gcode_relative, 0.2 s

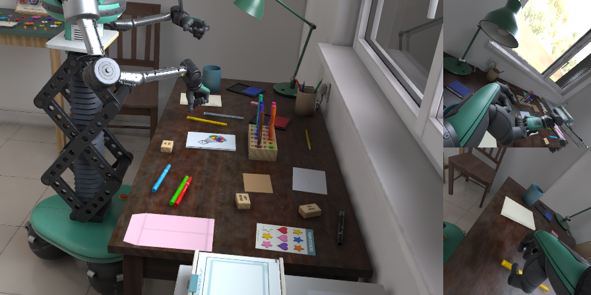R 388 -22 36, 0 0 -100, 22 98 0, 14, tips 17 27 107, 17 68 108, 6 44 74, -10 40 66, -21 39 60. L 353 259 273, -1 -99 -17, -100 1 0, 14, tips 17 -26 107, 18 -67 108, 6 -44 74, -10 -40 66, -22 -39 59. Base. Camera 538 -1815 780, -1 90 -44, 100 5 8

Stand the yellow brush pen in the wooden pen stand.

T1 G91 G1 X-2.2 Y-2.9 Z-8.3 A0.0 B0.0 C0.0 S13.9
T2 G91 G1 X0.0 Y0.0 Z0.0 A0.0 B0.0 C0.0 S14.0
